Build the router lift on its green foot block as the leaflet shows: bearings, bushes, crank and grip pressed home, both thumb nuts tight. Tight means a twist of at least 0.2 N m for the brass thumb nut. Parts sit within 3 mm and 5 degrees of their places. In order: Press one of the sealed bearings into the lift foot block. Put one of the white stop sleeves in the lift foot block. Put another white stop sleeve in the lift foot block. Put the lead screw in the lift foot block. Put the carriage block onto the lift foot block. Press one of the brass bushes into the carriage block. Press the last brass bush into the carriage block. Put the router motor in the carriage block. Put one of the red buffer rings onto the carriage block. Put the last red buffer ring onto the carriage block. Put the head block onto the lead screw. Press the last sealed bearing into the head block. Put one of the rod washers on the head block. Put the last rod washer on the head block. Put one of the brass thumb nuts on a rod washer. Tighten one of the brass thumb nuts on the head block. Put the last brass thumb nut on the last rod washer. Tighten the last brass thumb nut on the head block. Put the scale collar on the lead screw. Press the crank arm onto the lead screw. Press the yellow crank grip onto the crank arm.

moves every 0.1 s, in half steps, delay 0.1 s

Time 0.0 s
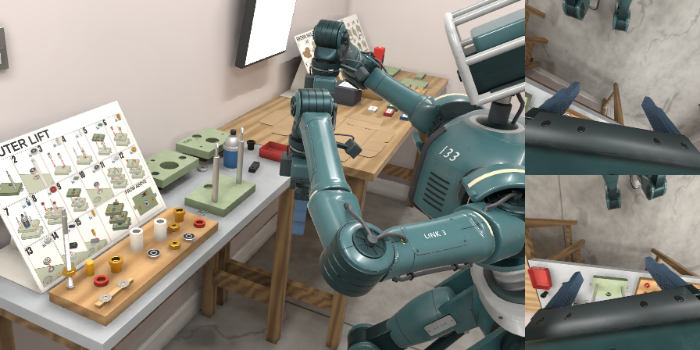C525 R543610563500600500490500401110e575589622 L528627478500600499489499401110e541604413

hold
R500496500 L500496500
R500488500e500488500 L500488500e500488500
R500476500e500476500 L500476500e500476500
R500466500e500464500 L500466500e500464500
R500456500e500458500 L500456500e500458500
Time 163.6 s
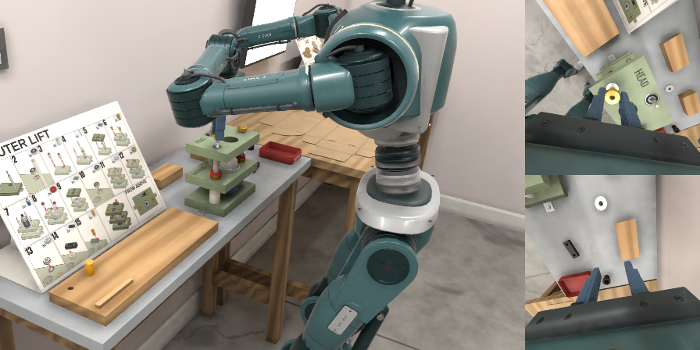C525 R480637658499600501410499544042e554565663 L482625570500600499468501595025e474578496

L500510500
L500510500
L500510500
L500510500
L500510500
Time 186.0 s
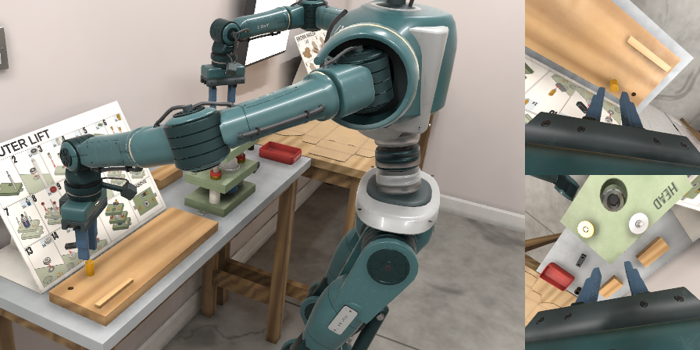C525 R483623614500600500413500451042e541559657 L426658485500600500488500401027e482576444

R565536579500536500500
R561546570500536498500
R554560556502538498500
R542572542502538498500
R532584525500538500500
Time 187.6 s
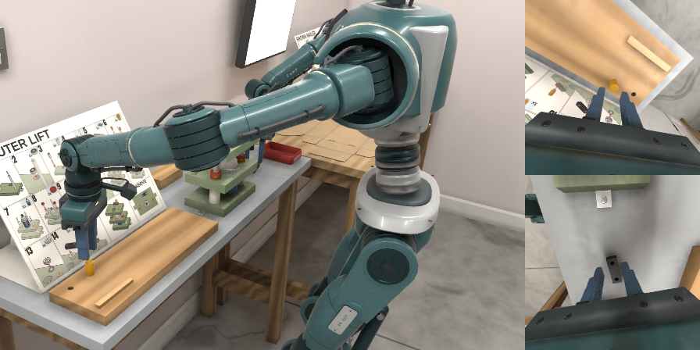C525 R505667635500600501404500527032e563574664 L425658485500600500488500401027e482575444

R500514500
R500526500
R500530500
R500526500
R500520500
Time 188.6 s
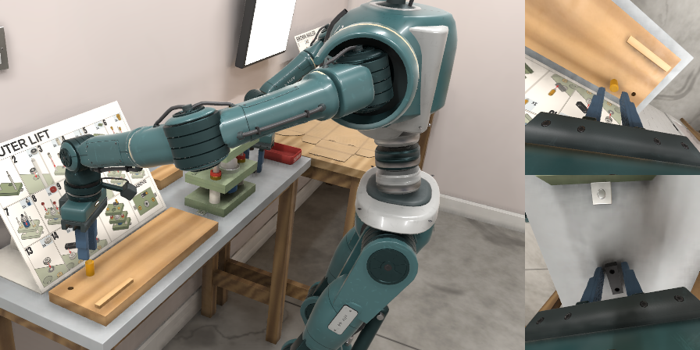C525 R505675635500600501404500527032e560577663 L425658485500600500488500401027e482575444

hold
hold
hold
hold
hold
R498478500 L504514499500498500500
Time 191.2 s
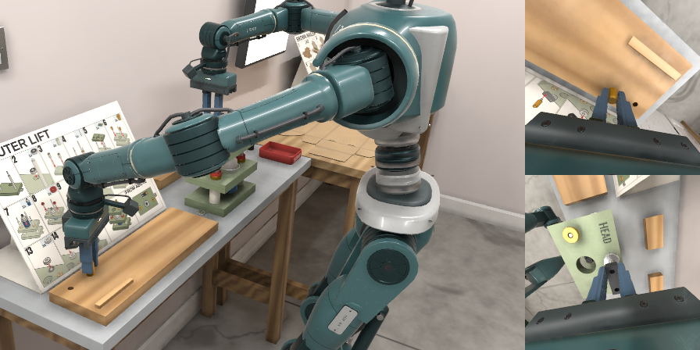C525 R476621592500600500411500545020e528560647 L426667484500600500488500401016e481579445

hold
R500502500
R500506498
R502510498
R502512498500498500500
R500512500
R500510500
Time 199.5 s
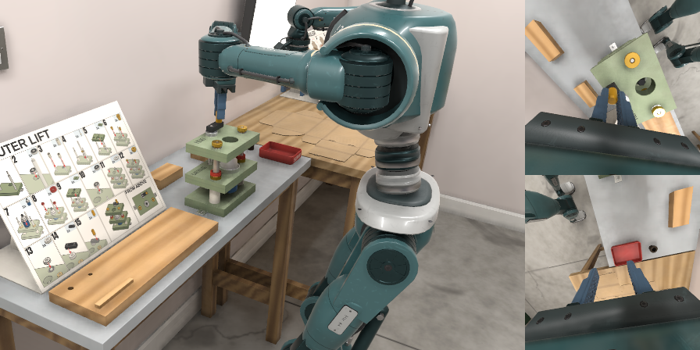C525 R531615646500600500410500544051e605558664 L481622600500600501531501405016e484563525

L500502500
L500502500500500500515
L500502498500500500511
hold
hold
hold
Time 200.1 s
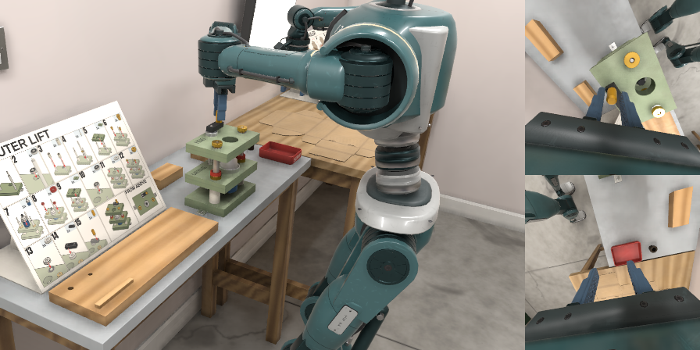C525 R531615646500600500410500544051e605558664 L481623599500600501531501405027e484563524

L500486500
L500466498
L499452477
L499448449
L496456420
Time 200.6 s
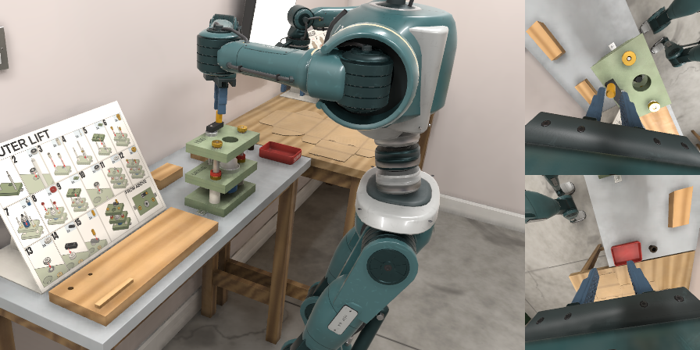C525 R531615647500600500410500544051e605558664 L481617598500600501531501405027e483560522

L497470405
L499484400498498498500
L499494398496500497523
L497500395
L497502395498500500500
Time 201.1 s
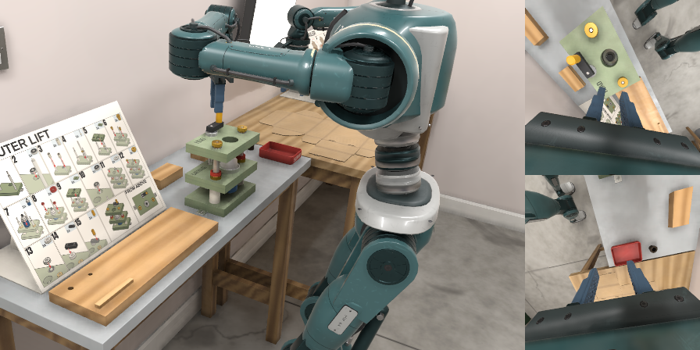C525 R531615646500600500410500544051e605558664 L481609573500600501531501405029e472557499

L497502397
L498504402
L498504420
L498502442
L499502467
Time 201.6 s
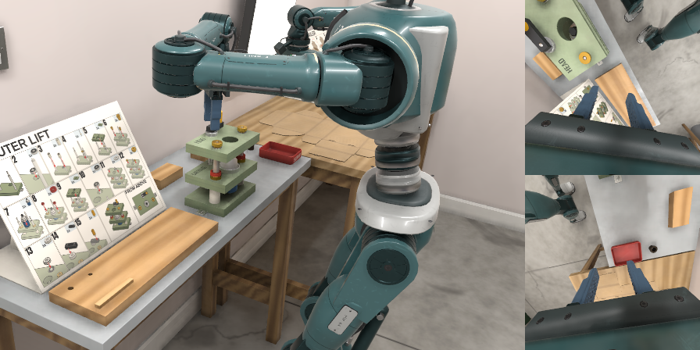C525 R531615646500600500410500544051e605558664 L480610548499600500531501405050e470557474

L501502486
hold
L500500500
hold
hold
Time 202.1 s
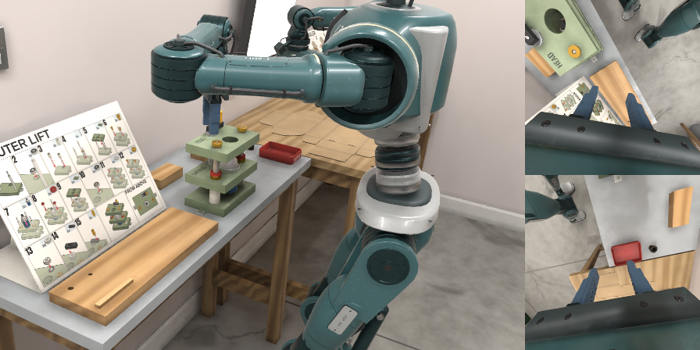C525 R531615647500600500410500544051e605558664 L480610544500600500531500405050e471558470

hold
hold
hold
hold
hold
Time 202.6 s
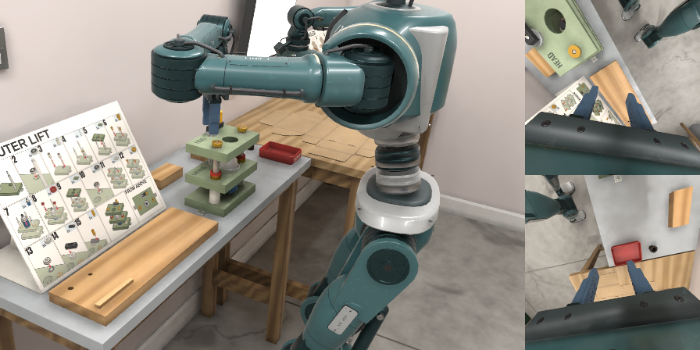C525 R531615646500600500410500544051e605558664 L480610544500600500531500405050e471558470

done
